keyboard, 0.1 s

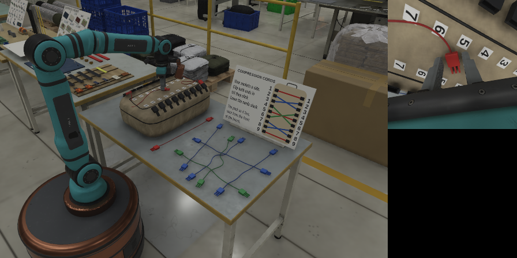R -163 711 1452, 0 100 0, 6 0 100, 34. Camera 884, 0 56 83, 100 0 0

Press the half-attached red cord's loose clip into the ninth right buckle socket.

-
